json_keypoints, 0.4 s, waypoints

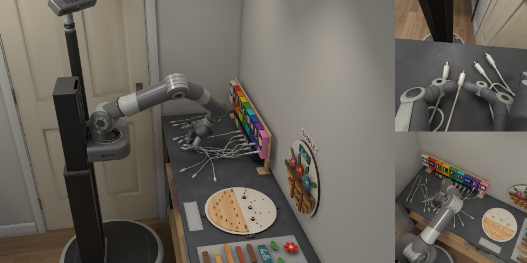R 476 147 858, -60 10 -79, 4 99 10, 9, tips 0 -18 157, 30 125 157, 0 14 160, -30 125 157. Base. Camera 215 -1890 2144, 13 85 -50, 99 -16 -1
{"arm": {"points": [547.7, 135.2, 953.6, 475.3, 133.1, 856.9, 476.4, 161.8, 859.8], "thumb": [0.0, -18.4, 157.5], "index": [30.3, 124.6, 157.0], "middle": [0.0, 13.8, 160.1], "ring": [-30.3, 124.9, 156.5]}, "base": [0.0, 0.0, 0.000]}

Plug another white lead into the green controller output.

{"arm": {"points": [547.9, 135.5, 952.9, 475.6, 138.0, 856.7, 476.3, 157.9, 858.7], "thumb": [0.0, -13.7, 157.5], "index": [30.3, 123.6, 158.0], "middle": [0.0, 5.6, 157.4], "ring": [-30.3, 123.9, 157.6]}}
